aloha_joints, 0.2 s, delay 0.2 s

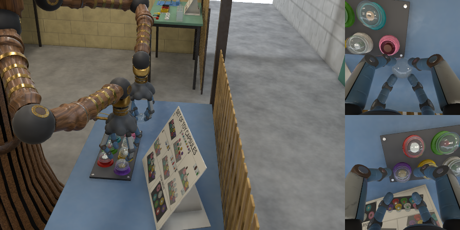R joints 64 71 -113 129 60 -85 33, 473 -228 107, 0 0 -100, 80 60 0, 79, tips 0 -49 179, 49 0 179, 0 49 179, -49 0 179. L joints 35 85 -118 118 72 -68 47, 520 89 101, 0 0 -100, -75 66 0, 45, tips 0 32 179, 33 0 179, 0 -33 179, -33 0 178. Torso joints 479. Base. Camera 668 -1421 950, 0 87 -49, 100 2 5
[0.606, 1.492, -2.062, 2.061, 1.248, -1.186, 0.812, 0.23, 0.000, 0.032, 0.179, 0.033, 0.000, 0.179, 0.000, -0.033, 0.179, -0.033, 0.000, 0.178, 1.119, 1.235, -1.975, 2.248, 1.054, -1.489, 0.579, 0.40, 0.000, -0.049, 0.179, 0.049, 0.000, 0.179, 0.000, 0.049, 0.179, -0.049, 0.000, 0.179, 0.479, 0.000, 0.000, 0.000]

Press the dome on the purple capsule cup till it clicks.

[0.516, 1.421, -2.086, 2.069, 1.174, -1.204, 0.944, 0.16, 0.000, 0.024, 0.175, 0.022, 0.000, 0.174, 0.001, -0.022, 0.174, -0.022, 0.000, 0.174, 1.114, 1.246, -1.952, 2.262, 1.077, -1.505, 0.587, 0.41, 0.000, -0.049, 0.179, 0.050, 0.000, 0.179, 0.000, 0.050, 0.179, -0.050, 0.000, 0.179, 0.481, 0.000, 0.000, 0.000]
